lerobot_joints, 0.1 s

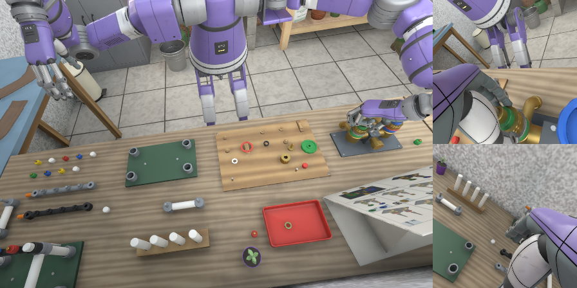R joints 3 69 77 124 91 -110 15, 295 -437 317, 0 0 -100, 100 0 0, 96, tips 15 -12 123, 21 106 124, 4 106 125, -13 107 122. L joints 121 54 -116 60 129 -101 -135, 457 389 93, 0 1 -100, 73 68 0, 35, tips 14 -23 124, 24 -72 125, 6 -74 125, -10 -40 62. Torso joints 443. Base. Camera 791 -78 663, -53 -1 -85, 14 99 -9
{"right_j1.pos": 3.3, "right_j2.pos": 69.4, "right_j3.pos": 77.4, "right_j4.pos": 124.1, "right_j5.pos": 91.0, "right_j6.pos": -110.3, "right_j7.pos": 15.2, "right_grip.pos": 100, "right_thumb_x.pos": 14.9, "right_thumb_y.pos": -12.0, "right_thumb_z.pos": 123.1, "right_index_x.pos": 21.1, "right_index_y.pos": 105.6, "right_index_z.pos": 124.2, "right_middle_x.pos": 3.9, "right_middle_y.pos": 106.3, "right_middle_z.pos": 125.3, "right_ring_x.pos": -12.6, "right_ring_y.pos": 106.7, "right_ring_z.pos": 121.6, "left_j1.pos": 120.8, "left_j2.pos": 54.4, "left_j3.pos": -115.6, "left_j4.pos": 59.5, "left_j5.pos": 129.4, "left_j6.pos": -101.1, "left_j7.pos": -135.5, "left_grip.pos": 37, "left_thumb_x.pos": 14.2, "left_thumb_y.pos": -22.7, "left_thumb_z.pos": 124.2, "left_index_x.pos": 24.0, "left_index_y.pos": -72.3, "left_index_z.pos": 125.4, "left_middle_x.pos": 6.2, "left_middle_y.pos": -73.7, "left_middle_z.pos": 125.2, "left_ring_x.pos": -9.8, "left_ring_y.pos": -40.4, "left_ring_z.pos": 61.7, "t1.pos": 443.3, "forward.pos": 0.0, "left.pos": 0.0, "turn_left.pos": 0.0}

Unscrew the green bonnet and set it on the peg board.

{"right_j1.pos": 3.3, "right_j2.pos": 69.5, "right_j3.pos": 77.3, "right_j4.pos": 124.1, "right_j5.pos": 91.0, "right_j6.pos": -110.2, "right_j7.pos": 15.2, "right_grip.pos": 100, "right_thumb_x.pos": 14.9, "right_thumb_y.pos": -12.0, "right_thumb_z.pos": 123.1, "right_index_x.pos": 21.1, "right_index_y.pos": 105.6, "right_index_z.pos": 124.2, "right_middle_x.pos": 3.9, "right_middle_y.pos": 106.3, "right_middle_z.pos": 125.3, "right_ring_x.pos": -12.6, "right_ring_y.pos": 106.7, "right_ring_z.pos": 121.6, "left_j1.pos": 122.5, "left_j2.pos": 63.6, "left_j3.pos": -115.6, "left_j4.pos": 67.1, "left_j5.pos": 135.8, "left_j6.pos": -87.1, "left_j7.pos": -112.3, "left_grip.pos": 21, "left_thumb_x.pos": 16.2, "left_thumb_y.pos": -38.6, "left_thumb_z.pos": 120.3, "left_index_x.pos": 22.6, "left_index_y.pos": -62.5, "left_index_z.pos": 123.6, "left_middle_x.pos": 6.0, "left_middle_y.pos": -65.2, "left_middle_z.pos": 123.1, "left_ring_x.pos": -9.8, "left_ring_y.pos": -40.3, "left_ring_z.pos": 58.7, "t1.pos": 443.2, "forward.pos": 0.0, "left.pos": 0.1, "turn_left.pos": 0.0}
